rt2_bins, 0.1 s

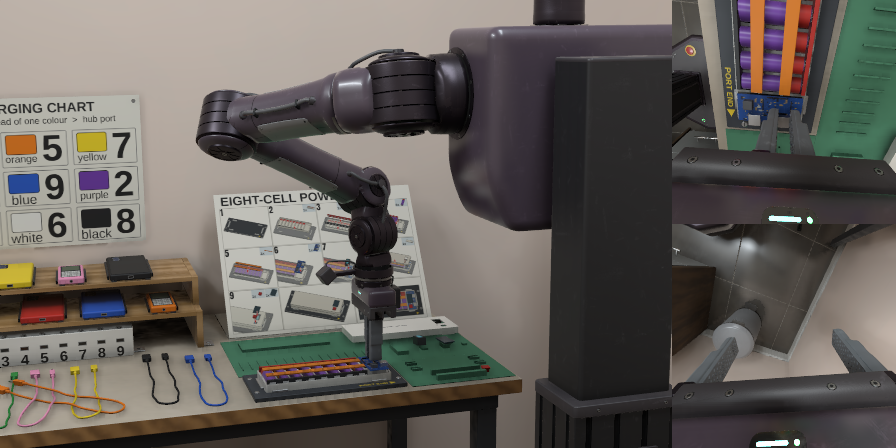R 560 -332 173, 0 0 -100, 90 43 0, 110. L 361 179 40, 0 0 -100, 100 0 0, 12. Base. Camera -1245 680 576, 95 -26 -18, -26 -96 -1

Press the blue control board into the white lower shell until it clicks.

0 128 128 128 128 128 128 0 128 128 127 128 128 128 255 128 128 128
